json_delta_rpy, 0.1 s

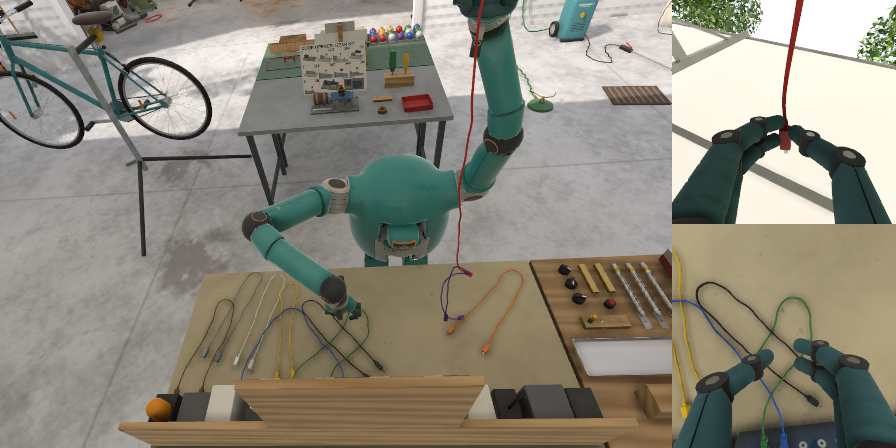R 420 -207 993, -22 6 -97, 2 100 6, 21, tips 0 -20 146, 12 18 147, -12 19 147. L 383 62 1872, 81 -30 51, 35 94 0, 5, tips 0 13 145, 12 -7 146, -12 -10 147. Base. Camera 976 -121 2038, -67 -9 -74, -2 99 -10

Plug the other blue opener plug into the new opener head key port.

{"left": {"position": {"x": 0.0, "y": 0.1, "z": 0.8}, "grip": 0.00}}
